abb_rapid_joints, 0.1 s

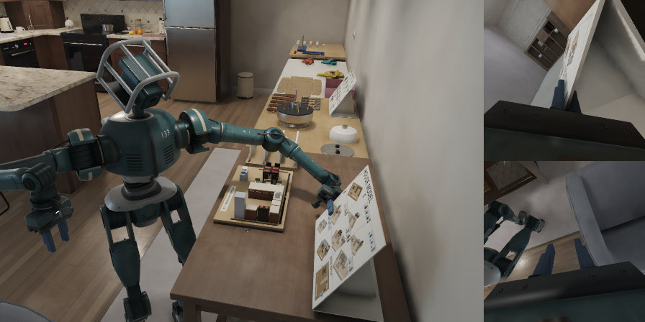R joints 109 81 -91 119 -78 104 3, 351 -357 188, 0 1 -100, 61 -79 -1, 39. L joints 73 65 -108 44 31 72 -90, 573 491 113, 72 -69 0, 60 63 -49, 3. Torso joints 371. Base. Camera 1286 -349 855, -75 48 -46, 53 85 1
T_ROB_R: MoveAbsJ [108.8,80.5,-90.5,119.4,-77.9,103.9,2.8], vmax, fine, tool0;
T_ROB_R: g_MoveTo 38.6;
T_ROB_L: MoveAbsJ [73.1,65.3,-108.2,43.7,30.5,71.8,-90.1], vmax, fine, tool0;
T_ROB_L: g_MoveTo 2.9;
Set_torso [371.3];
Set_base [0.0,0.0,0.0];

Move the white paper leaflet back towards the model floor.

T_ROB_L: MoveAbsJ [71.2,64.1,-107.5,41.8,31.9,73.2,-91.1], vmax, fine, tool0;
T_ROB_L: g_MoveTo 3.4;
Set_base [-0.2,0.1,0.0];
